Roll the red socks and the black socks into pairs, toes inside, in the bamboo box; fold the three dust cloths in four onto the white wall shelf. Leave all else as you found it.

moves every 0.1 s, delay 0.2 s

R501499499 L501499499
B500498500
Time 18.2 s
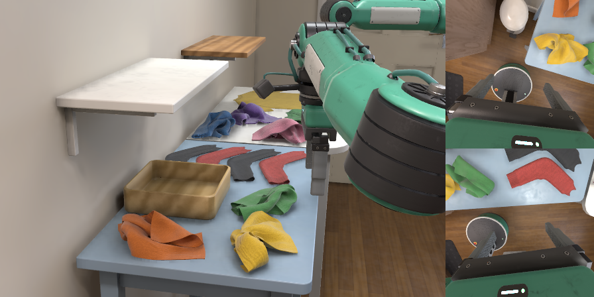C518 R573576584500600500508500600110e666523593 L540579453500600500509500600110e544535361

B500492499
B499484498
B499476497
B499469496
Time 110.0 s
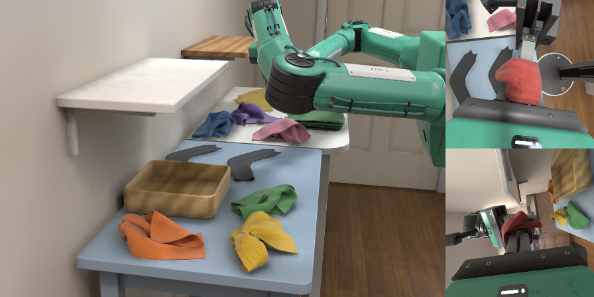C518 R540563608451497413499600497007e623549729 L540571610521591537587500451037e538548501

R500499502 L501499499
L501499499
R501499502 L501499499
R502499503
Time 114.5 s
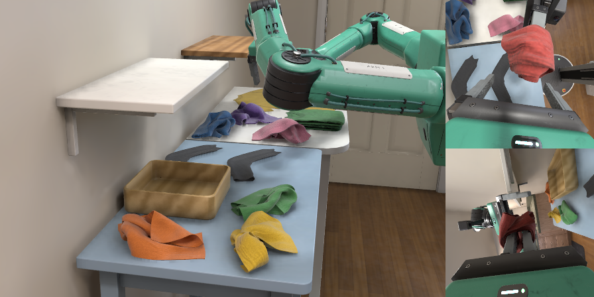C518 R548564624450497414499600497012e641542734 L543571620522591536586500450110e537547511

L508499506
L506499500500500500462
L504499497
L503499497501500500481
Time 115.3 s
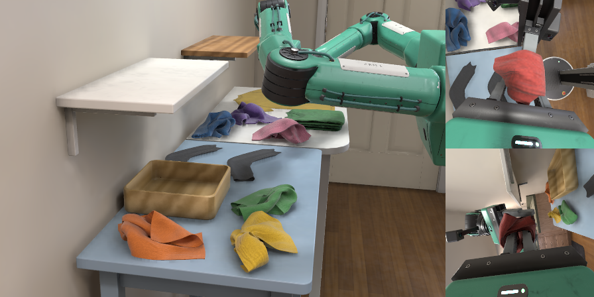C518 R548564624450497414499600497012e641542734 L547571623521591537587500450043e537546514

L501499497
L501499498500500500491
hold
hold
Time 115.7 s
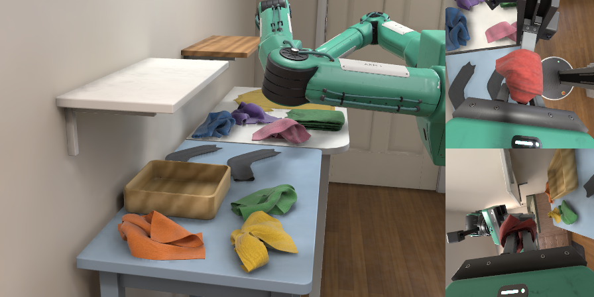C518 R549564624450497414499600497012e641542734 L547571622521591537587500450034e537547513

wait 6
L502499498500500500497
hold
L501499498500500500497
L501499499500500500497
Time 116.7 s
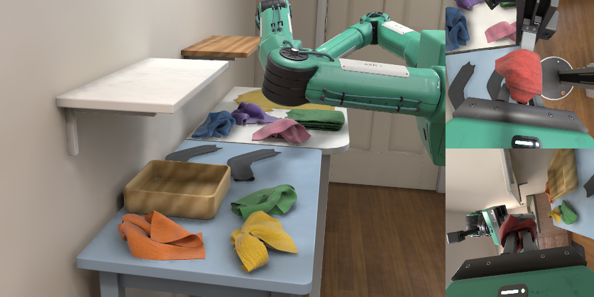C518 R549564624450497414499600497012e641542734 L547571622521591536587500450030e537546513

hold
L501499499500500500497
hold
L502499498500500500497
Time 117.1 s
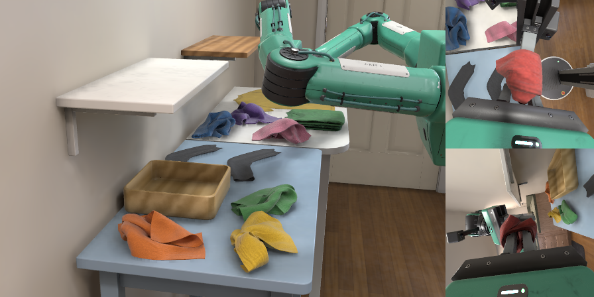C518 R549564624450497413499600497012e641541734 L547571622521591536587500450026e537546513

hold
L502499498500501500497
hold
L502499499500500500497
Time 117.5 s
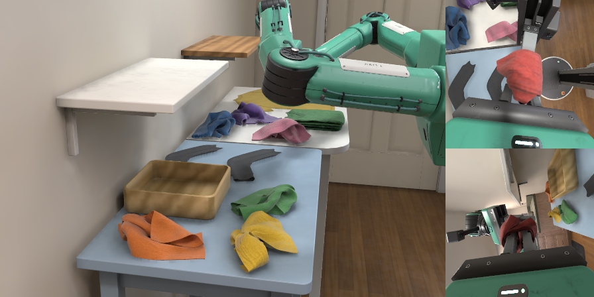C518 R549564623450497413499600497012e641541734 L547571622521591536587500450023e537546513

hold
L502499499501500500497
hold
L502499499500501500497
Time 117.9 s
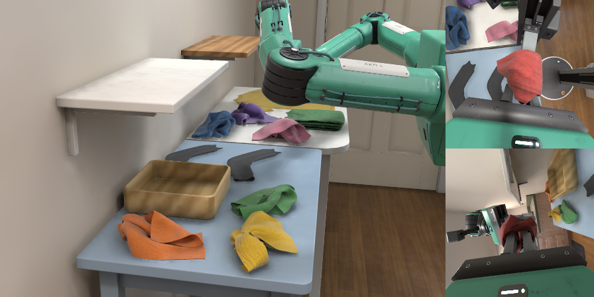C518 R549564624450497413499600497012e641541734 L547571622521591537587500451021e537546513

hold
L503499499500501500497
hold
hold
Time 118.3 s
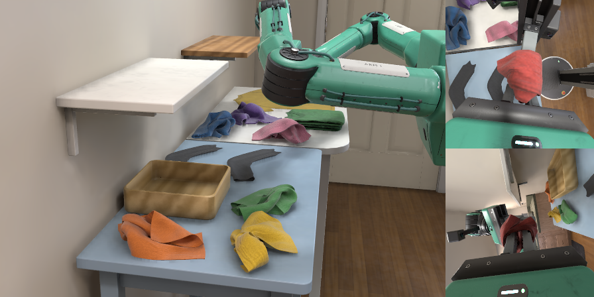C518 R549564624450497413499600497012e641541734 L547571622521591536587500450018e537546513

L503499499500500499497
hold
L503499499501501500497
hold
L503498499500500500497
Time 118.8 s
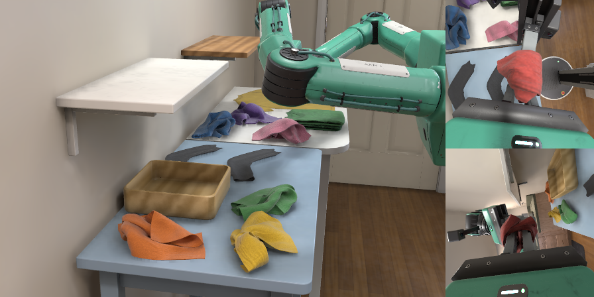C518 R549564624450497413499600497012e641541734 L547571622521591536587500450017e537547513

hold
L503499500500501500497
Le500499501
hold
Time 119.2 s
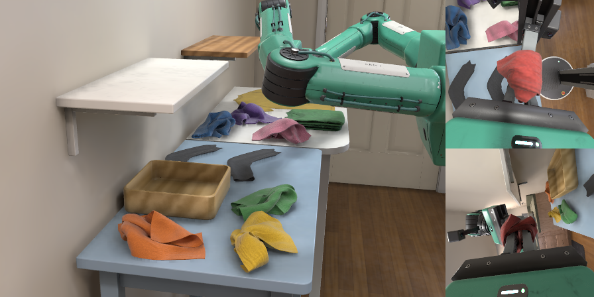C518 R549564624450497413499600497012e641541734 L547571622520591536587500451015e537546513

L503498499501500499497
hold
hold
L503499499500501500500
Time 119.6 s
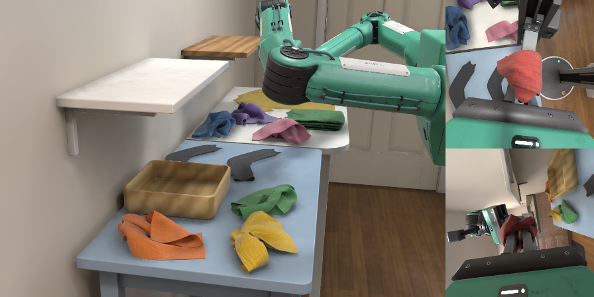C518 R549564624450497413499600497012e641541734 L547571622521591537587500451015e537546512

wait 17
R500499500
R502499502
R503499503 L502499500500501500497
R503499504 L502499499
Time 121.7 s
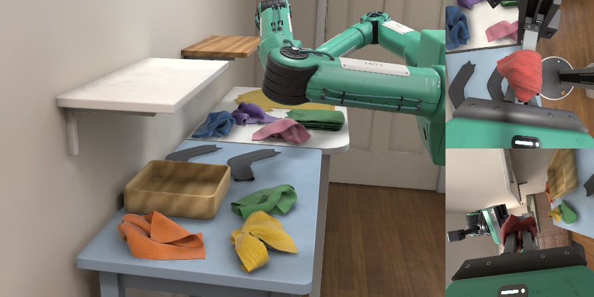C518 R549564624450497413499600497012e642541734 L547571622521591536587500450014e537546513

R503499504 L501499498501500500497
R504500503 L501499498
R504500503 L501499498500500500497
R504499504
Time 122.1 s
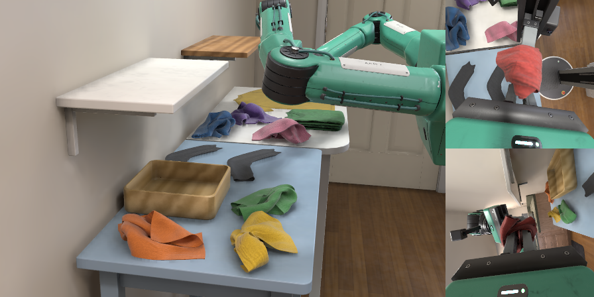C518 R550564626450497413499600497012e644541735 L547571622521591537587500450012e537546513

hold
hold
L500499498500500500497
hold
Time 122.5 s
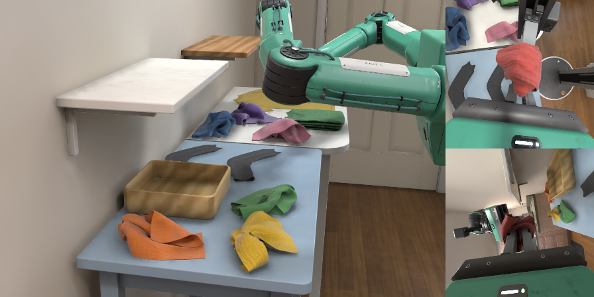C518 R551564627450497414499600497013e646541735 L548571622521591536587500450010e537546513

hold
hold
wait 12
R502499501 L501499499500500500497
R503499503
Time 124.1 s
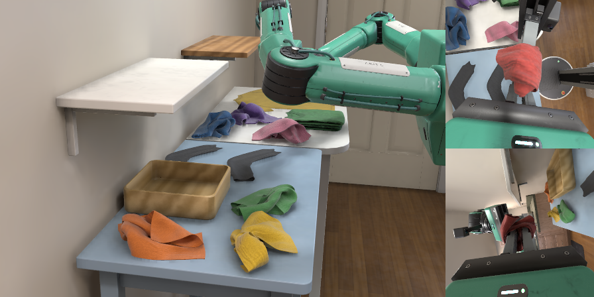C518 R551564627450497414499600497013e646541735 L547571622521591536587500450009e537546513

R504499504
R504499503
R504499503
R504499503
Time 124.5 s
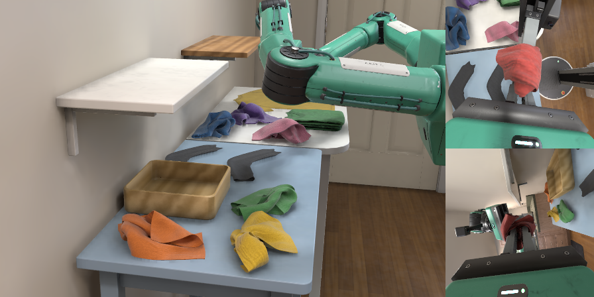C518 R552564629450497414499600497013e648541735 L547571622521591536587500450009e537546513

R504499503
R503499503
R502499502
hold
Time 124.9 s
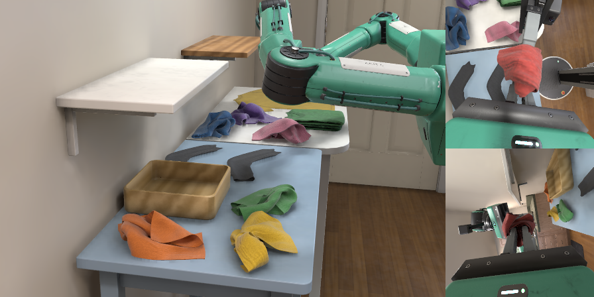C518 R553564631450497414499600497013e650541736 L547571622521591536587500450009e537546513

hold
hold
L500499496
L498499494
L497499493
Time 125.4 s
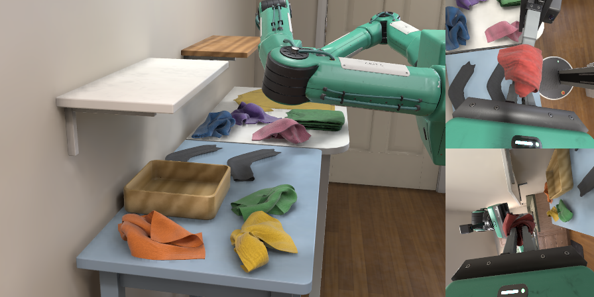C518 R553564631450497414499600497013e651541736 L547571622521591536587500450009e537546513

L497499492
L497499491
L496499490
L496499490
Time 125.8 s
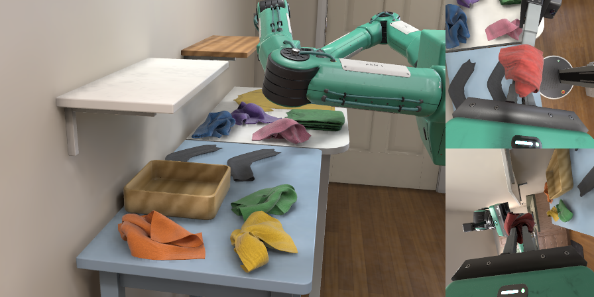C518 R553564631450497414499600497013e651541736 L546571619521591536587500450009e537547510

L495500489
L494501488
L494502487
L494503487
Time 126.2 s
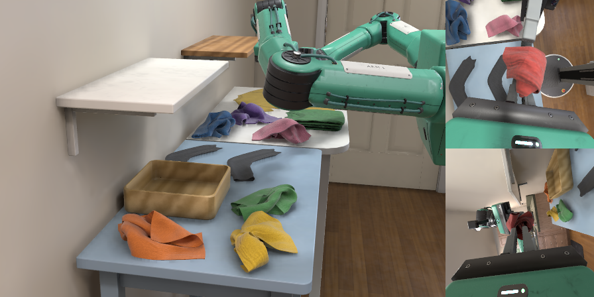C518 R553564631450497414499600497013e651541736 L543571615521591536587500450009e537548506

L494504487e501504489
L496502491e501501492
L499500496e501499496
Re496497498
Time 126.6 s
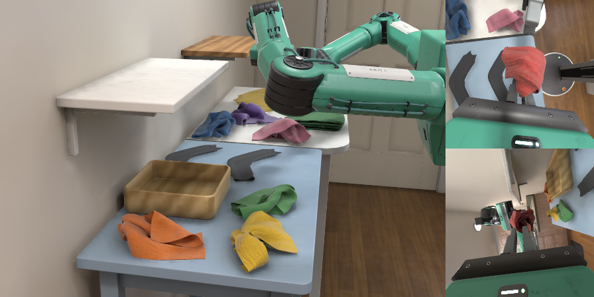C518 R553564631450497414499600497013e651541736 L541573610521591536587500450009e537549502

L501499499
hold
hold
hold
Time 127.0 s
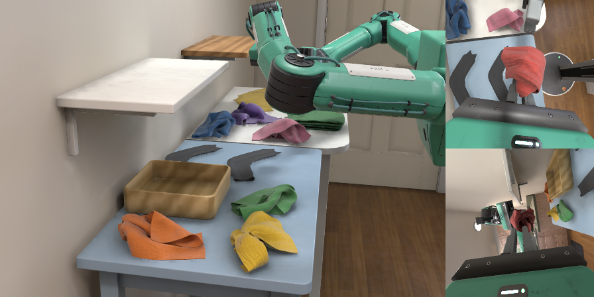C518 R553564631450497414499600497013e651541736 L541573610521591536587500450009e537548501

hold
hold
hold
hold
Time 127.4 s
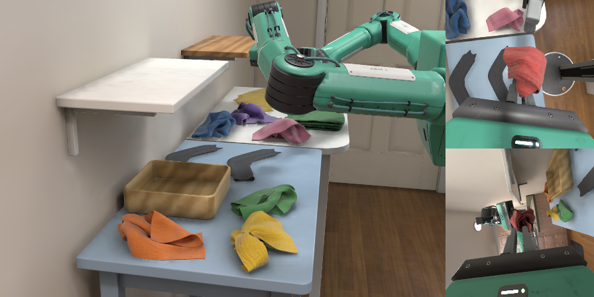C518 R553564631450497414499600497013e651541736 L541573610521591536587500450009e537548501

hold
hold
hold
hold
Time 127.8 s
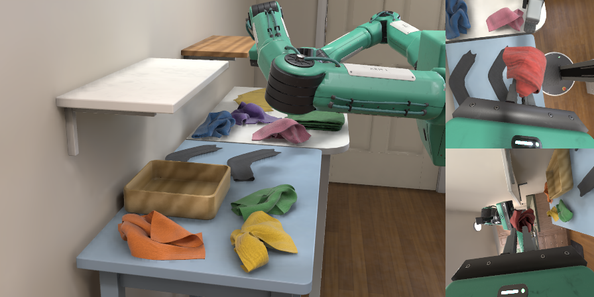C518 R553564631450497414499600497013e651541736 L541573610521591536587500450009e537548501

hold
hold
hold
hold
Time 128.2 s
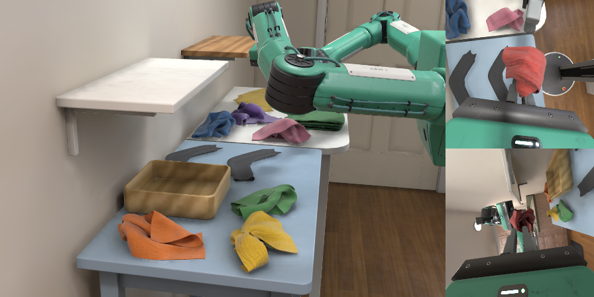C518 R553564631450497414499600497013e651541736 L541573610521591536587500450009e537548501

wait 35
L500504493501493498500
L499509487501486497500
L498511484501483496500
L499510485501483496500
L499510486501483496500
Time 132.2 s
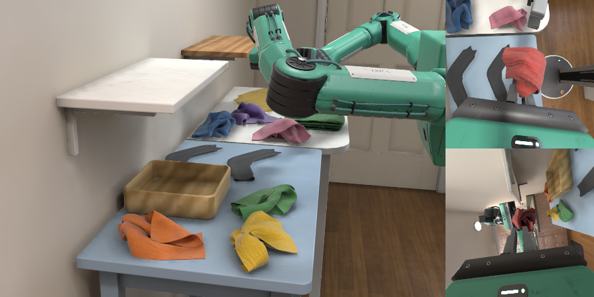C518 R553564631450497414499600497013e651541736 L540576606518590540593497464009e538550495

L498510486500483497500
L498510485500483497500
L498510485501482496500
L498511485501482496500
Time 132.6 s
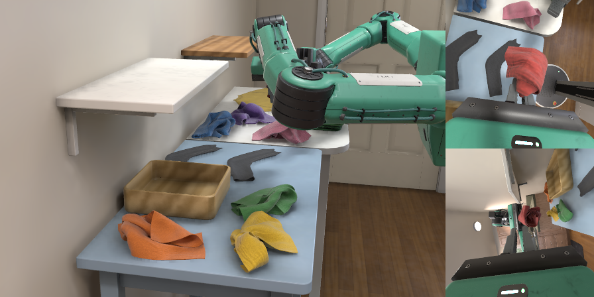C518 R553564631450497414499600497013e651541736 L539581601512589545599492489009e540553486

L498511485501483496500
L498510486500483496500e507500481
L498509486500483496500e506500483
L498509486500483497500
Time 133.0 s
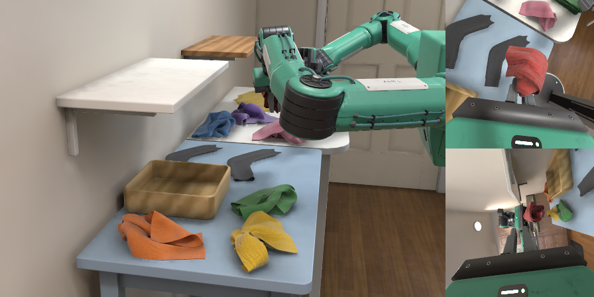C518 R553564631450497414499600497013e651541736 L538586595505588548598486514009e543554478

L499510485501483497500
L499512485501483496500
R501499499 L498509486501483496500
L497509486503483496500
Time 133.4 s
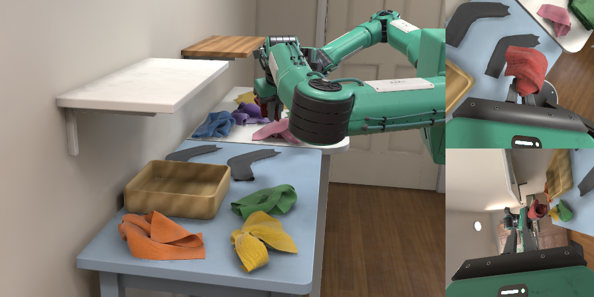C518 R553564631450497414499600497013e650540736 L537590589498587549591481538009e547556471

L495509486505483497500
L493510485506483497500
L491510484506483497500
L489510484506483496500e513507480
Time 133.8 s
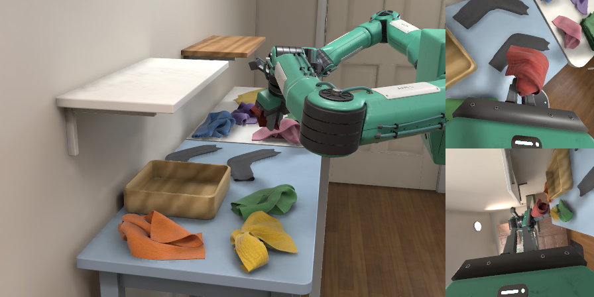C518 R553564631450497414499600497013e650540736 L535594584491585552579475555009e551559463

L487509484506483496500e512504483
L485509485506482497500
L484509485506482497500
L482508486506483497500
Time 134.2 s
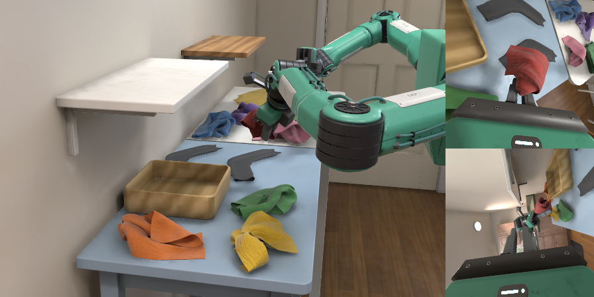C518 R553564631450497414499600497013e651541736 L529599577480580556559464572009e556562455

L481509487506483497500
L481508490506483497500
L481508492506483496500
L481507494506483496500
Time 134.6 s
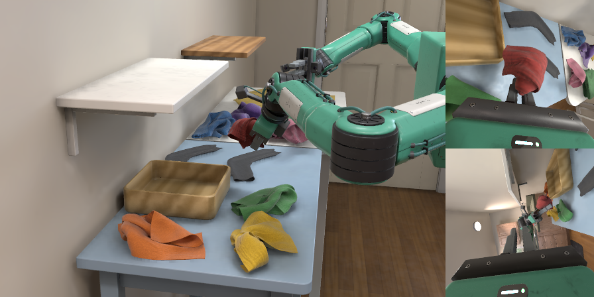C518 R553564631450497414499600497013e651541736 L522603572471577557541456580008e560566451

L481506497506484497500
L479505500505490498500
L477504502504496499500
L473503503504499500500e495502507
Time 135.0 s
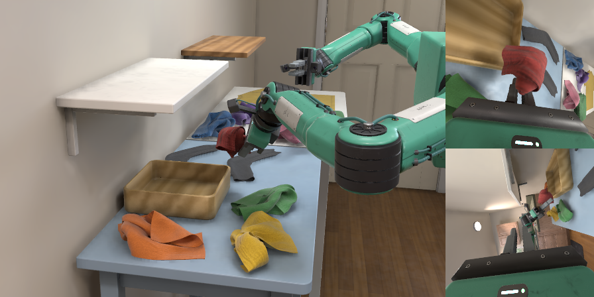C518 R553564631450497414499600497013e651541736 L512606570461573556518447583008e560569451

L471503504504500500500e494501508
L470503504504500500500
L471503503504500499500
L475503503503500499500
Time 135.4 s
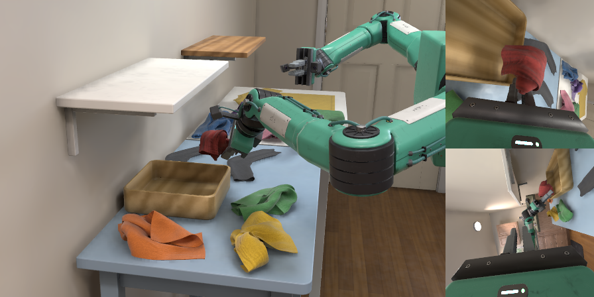C518 R553564631450497414499600497013e651541736 L501608572462571559517443580008e558570454

L481505503503500499500
L488508502501501497500
L493510501500504495500
L497513501499506493500
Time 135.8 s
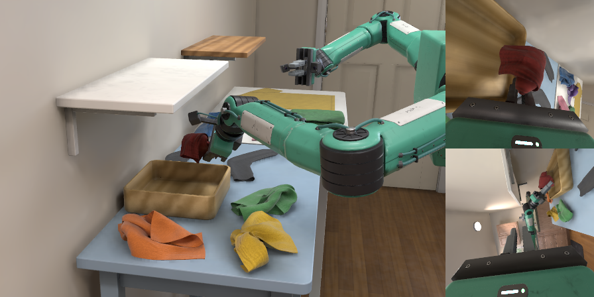C518 R553564631450497414499600497013e651541736 L491610573463569562516439577008e556572458

L498515501499506493500
L499516501498505493500
L499513500498505493500e493504512
L500507500e495501508
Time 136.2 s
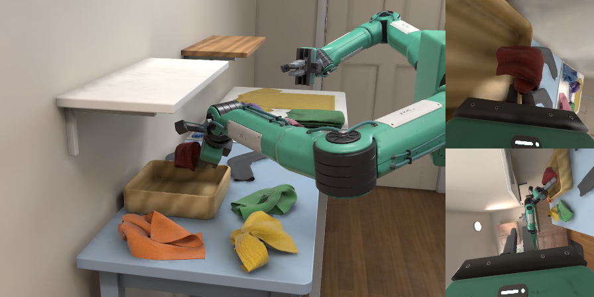C518 R553564631450497414499600497013e651541736 L489617574477574564517439577008e554575461

L501501500500501498500e498499503
hold
hold
hold
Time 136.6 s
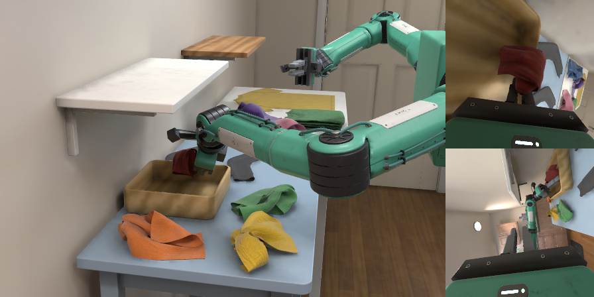C518 R553564631450497414499600497013e651541736 L489619574482575564516438577008e553574463

hold
L500499500
hold
hold
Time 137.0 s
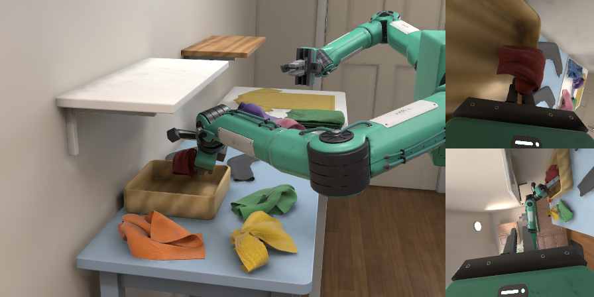C518 R553564631450497414499600497013e651541736 L489619574482575564516439577008e553575463

L501499500
hold
hold
hold
hold
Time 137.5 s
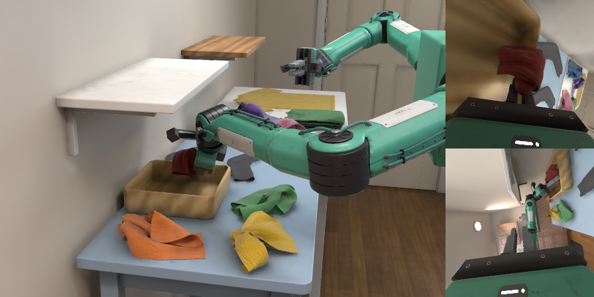C518 R553564631450497414499600497013e651541736 L489619574482575564516439577008e552575463

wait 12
L501500499
L502504499500503497500
L503509499499506493500
L503511500498507492500
L503510500498506492500
L503507499498506491500
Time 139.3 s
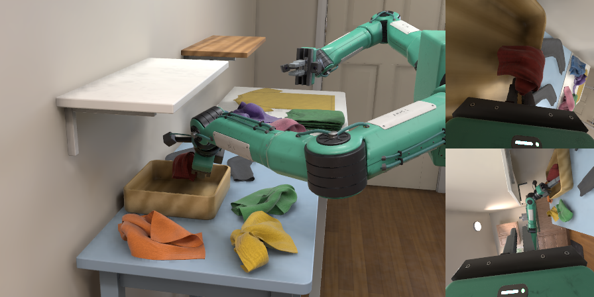C518 R553564631450497414499600497013e651541736 L490623574494577563517439577008e551576466

L503505498498506492500
L502504497500505495500
L501503496501502497500
L499502494
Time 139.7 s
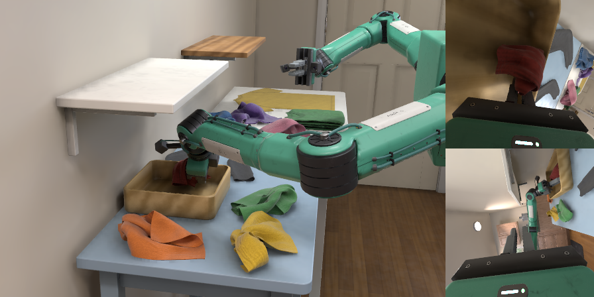C518 R553564631450497414499600497013e651541736 L490626573506578562517438577008e549578470

L499501493501501499500
L499501492501501499500
L498500491501501499500
L497499489501500499500
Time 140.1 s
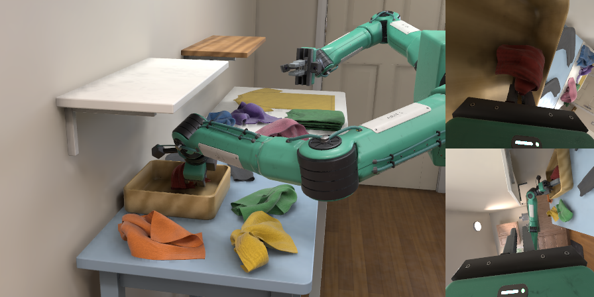C518 R553564631450497414499600497013e651541736 L490627571508577563516437576008e550579470

L498499489501500499500
L499500493
L500500497
hold
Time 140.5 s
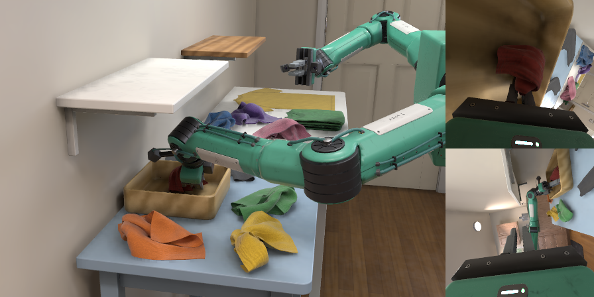C518 R553564631450497414499600497013e651541736 L488627567509577564516436575008e551580468

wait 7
L501497501500500500509
L501496503500500500527
L502495504
L502497501500500500509
